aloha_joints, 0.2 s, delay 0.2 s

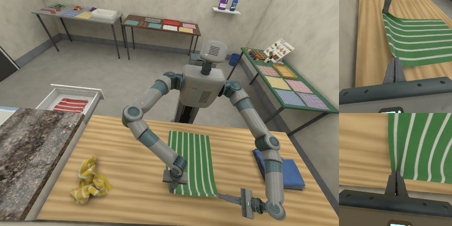R joints 96 28 -107 89 -98 68 65, 732 -145 881, 26 0 -97, 1 100 1, 3. L joints 79 27 -85 43 130 -85 -79, 740 159 878, -22 -70 -68, -97 9 21, 2. Torso joints 665. Base. Camera 857 -241 1752, -63 3 -77, -8 99 11
[1.375, 0.467, -1.479, 0.758, 2.269, -1.490, -1.378, 0.01, 1.680, 0.485, -1.870, 1.551, -1.716, 1.194, 1.126, 0.02, 0.665, 0.000, 0.000, 0.000]

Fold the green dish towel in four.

[1.374, 0.461, -1.479, 0.745, 2.269, -1.495, -1.382, 0.00, 1.678, 0.483, -1.870, 1.545, -1.715, 1.194, 1.123, 0.04, 0.665, 0.001, 0.000, 0.000]
